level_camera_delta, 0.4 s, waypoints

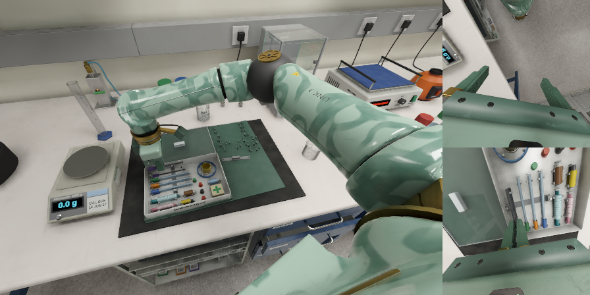R -185 448 344, 0 100 0, 27 0 -96, 4. L -462 270 -67, 1 100 0, -38 0 -92, 110. Base. Camera 507, 0 73 68, 100 0 0

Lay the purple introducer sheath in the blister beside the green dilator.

R501521500500501500496 L500500500 B500500500
